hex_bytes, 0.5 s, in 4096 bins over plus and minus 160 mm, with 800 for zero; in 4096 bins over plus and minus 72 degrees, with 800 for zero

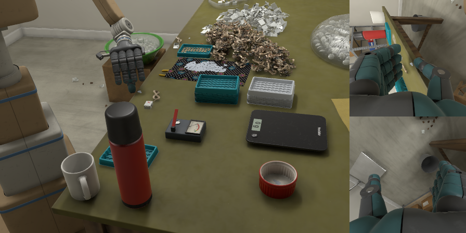R -531 540 406, 0 100 0, 88 0 47, 156, tips 0 -96 181, 43 93 184, 14 93 184, -14 93 184, -43 93 184. L -211 643 1194, 16 44 -89, -6 90 43, 33, tips 0 31 180, 43 -28 184, 14 -28 184, -14 -28 184, -43 -28 184. Camera 1413, -4 56 83, 100 7 0

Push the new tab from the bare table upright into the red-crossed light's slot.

8017FE8008008008000008008008008008008008008008008008008008008008007E4825822800800800C93800800800800800800800800800800800800800800800
